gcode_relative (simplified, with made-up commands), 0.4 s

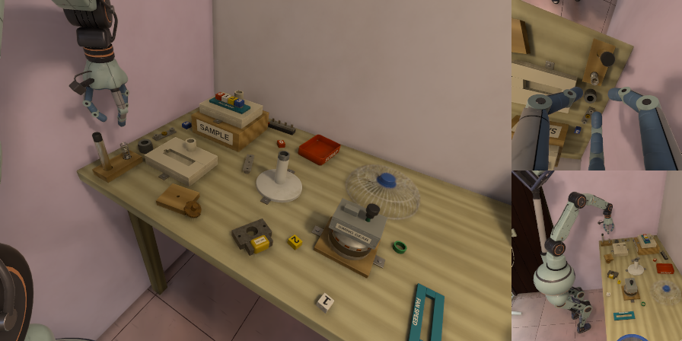R 523 178 158, 3 5 -100, 58 81 6, 43, tips 0 -32 147, 24 14 147, -24 14 147. Camera -80 -249 529, 78 6 -63, 13 -99 7

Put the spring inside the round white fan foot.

G91 G1 X0.0 Y0.0 Z-12.0 A0.0 B0.0 C0.0 S26.7
M100 (thumb) 0.0 8.5 1.1
M100 (index) 1.8 0.6 0.9
M100 (middle) -2.4 0.6 1.0
